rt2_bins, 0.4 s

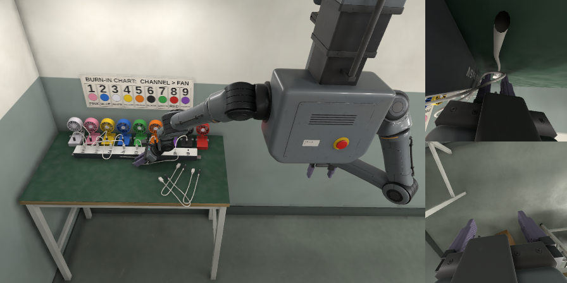R 219 -235 126, 0 0 -100, 0 -100 0, 94. L 417 672 21, 1 77 -63, -100 1 0, 24. Base. Camera -762 420 1133, 77 -9 -63, -7 -100 7

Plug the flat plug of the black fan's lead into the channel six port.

0 128 128 128 128 128 128 0 128 128 128 128 128 130 255 128 128 128
